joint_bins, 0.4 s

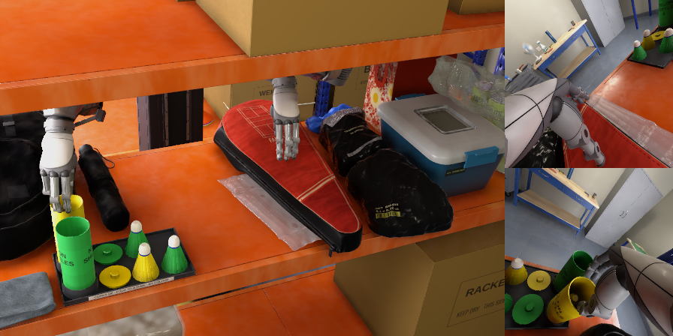R joints 56 89 -53 91 65 -63 54, 677 -641 201, 6 -3 -100, 86 -51 7, 51, tips 13 16 134, 26 84 135, 7 84 135, -11 43 70. L joints 76 26 -53 100 50 -89 56, 680 -64 186, 0 0 -100, -92 40 0, 104, tips 9 10 133, 25 -112 135, 6 -113 135, -11 -113 131. Torso joints 689. Base. Camera 1847 -938 1064, -69 47 -55, 53 84 5

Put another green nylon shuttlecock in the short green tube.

130 128 129 128 129 125 127 127 128 128 128 128 128 128 128 128 128 128 128 129 128 128 128 128 128 128 128 255 128 128 128 128 128 128 128 128 128 128 128 128 128 128 128 128
